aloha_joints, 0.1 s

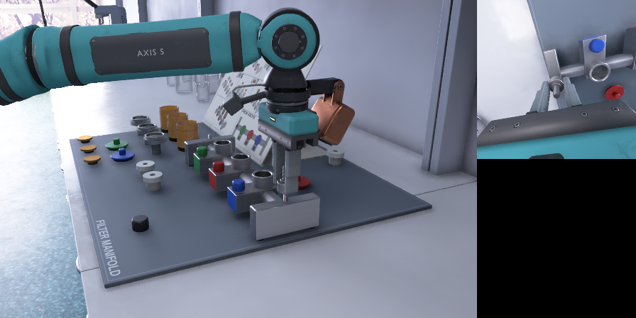R joints 26 34 52 0 94 -27, 889 -402 101, 0 0 -100, -2 100 0, 27. Base. Camera 571 -1005 391, 34 87 -35, 93 -37 -2
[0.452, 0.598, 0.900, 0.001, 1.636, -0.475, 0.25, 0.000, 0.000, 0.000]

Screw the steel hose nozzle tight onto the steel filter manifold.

[0.453, 0.599, 0.902, 0.001, 1.633, -0.476, 0.00, 0.000, 0.000, 0.000]
